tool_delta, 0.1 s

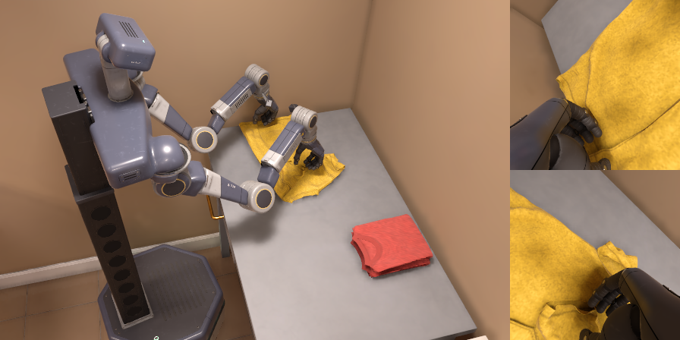R 172 1309 1272, -39 92 -9, 85 40 34, 30, tips 15 24 124, 21 69 125, 4 69 125, -12 70 121, -28 72 109. L 25 1314 1494, -41 91 -2, -84 -39 -37, 29, tips 15 -25 124, 21 -69 125, 4 -69 125, -13 -69 122, -28 -71 109. Base. Camera 2180, 0 73 68, 100 0 0

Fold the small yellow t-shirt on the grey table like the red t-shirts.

R497504474497499499505t500498500i500502500m500502500r500502500l500502500 L499495476504500501504t500502500i500498500m500498500r500498500l500498500 B500500500
